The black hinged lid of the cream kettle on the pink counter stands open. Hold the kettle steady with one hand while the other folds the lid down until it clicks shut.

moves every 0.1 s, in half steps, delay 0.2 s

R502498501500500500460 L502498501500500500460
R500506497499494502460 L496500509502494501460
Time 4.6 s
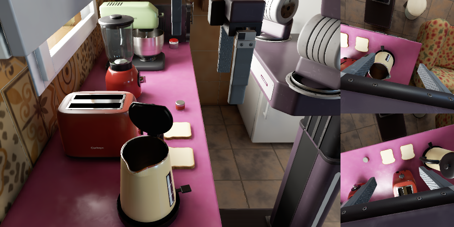C534 R506559441500600500501500400110e562490472 L529560354500600500501500400110e582482388

R496520489496484505460 L488504519502484504460
R493532480494474505490 L480506530502476504460
R490540473491466508500 L474508538504470505500
R487546470492464511500 L472510541505466506500
R487546470492464511500 L472512541505464506500
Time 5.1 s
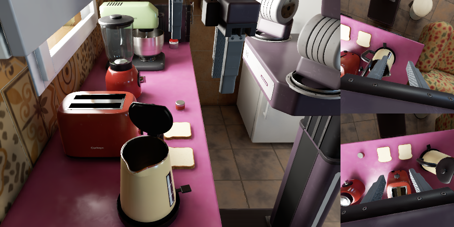C534 R504564438498600497515497401062e561490471 L526561358498600501514502401050e582482388

R490544470491462508500 L470512540505464506500
R490544470491462508500 L470510540505464506500
R487546470492462511500 L470510540507464508500
R490546470490464510500 L470512540506464509500
R492546471490464510500 L471512538504464508500
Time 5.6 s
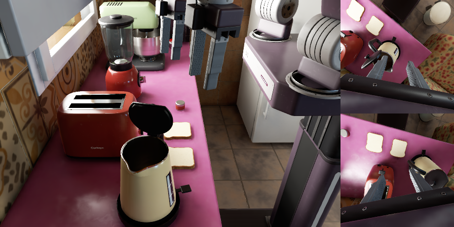C534 R501577429492599488548493413062e559491469 L517564368492600504546507411050e580482389

R492546471490462510500 L471512538505464506500
R493546470490462510500 L470514540505466506500
R493546470490462510500 L469514539505466506500
R493548472492464511500 L470514537506464509500
R493546472492464511500 L471514536506464509500
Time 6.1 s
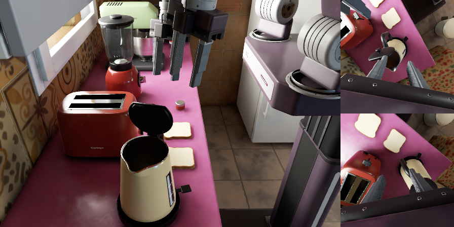C534 R498590421490597477576492435062e555495466 L509569378485599504571513431050e578482391

R496546472490462510500 L473516537505464506500
R496548472490462510500 L473518537505466506500
R496546475490464510500 L472520534506466509500
R498544476491466508500 L474522528505466506500
R497538480492470507500 L480520520505472506500
